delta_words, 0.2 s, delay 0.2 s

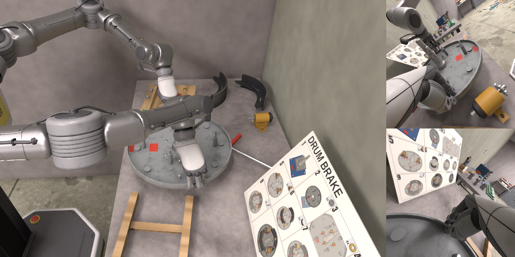R 13 702 563, 0 100 0, 32 0 -95, 0, tips 17 44 134, 25 56 135, 9 57 135, -12 55 131. L -102 702 907, 0 100 0, -32 0 95, 0, tips 17 -42 134, 25 -56 136, 6 -56 134, -11 -59 132. Base. Camera 804, 0 65 76, 100 0 0

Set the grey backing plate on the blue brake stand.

R left 1 down 6 near 1 tipaway 0t507546471i494473484m497486492r500494497 L left 1 down 7 near 1 tipaway 0t508454471i493528484m499512493r500507497 B500500500
